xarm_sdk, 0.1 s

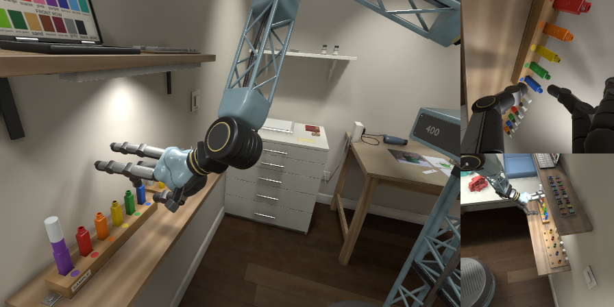R 821 -51 110, 70 -34 -62, 69 13 71, 39, tips 0 -32 176, 30 124 157, 0 30 178, -30 124 157. Base. Camera 646 447 443, -3 -91 -41, -100 0 7
arm.set_servo_cartesian([821.1, -51.2, 109.9, 131.4, 19.3, 80.3])
arm.set_gripper_position(220)
arm.move_thumb(0.0, -32.2, 176.2)
arm.move_index(30.3, 124.5, 157.0)
arm.move_middle(0.0, 30.5, 178.3)
arm.move_ring(-30.3, 124.4, 156.8)
base.move(0.0, 0.0, 0.0)

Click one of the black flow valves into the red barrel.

arm.set_servo_cartesian([817.9, -58.1, 113.4, 131.0, 7.3, 67.9])
arm.set_gripper_position(221)
arm.move_thumb(0.0, -31.7, 176.2)
arm.move_index(30.3, 124.3, 157.1)
arm.move_middle(0.0, 30.3, 178.2)
arm.move_ring(-30.3, 124.6, 156.6)
base.move(0.1, 0.0, 0.0)
